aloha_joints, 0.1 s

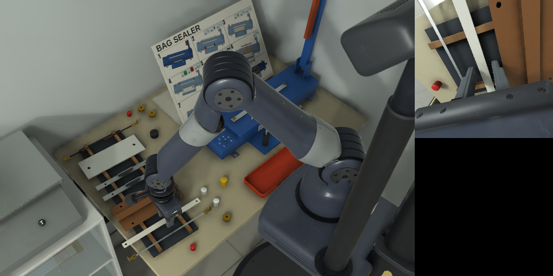R joints -43 53 94 0 33 -35, 377 296 29, 0 0 -100, 98 -20 0, 31. Torso joints 532. Base. Camera -176 714 1185, 44 -47 -76, -73 -68 0
[-0.750, 0.925, 1.634, -0.003, 0.582, -0.613, 0.28, 0.532, 0.000, 0.000, 0.000]

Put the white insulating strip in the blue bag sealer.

[-0.749, 0.924, 1.639, -0.004, 0.573, -0.613, 0.11, 0.532, 0.000, 0.000, 0.000]
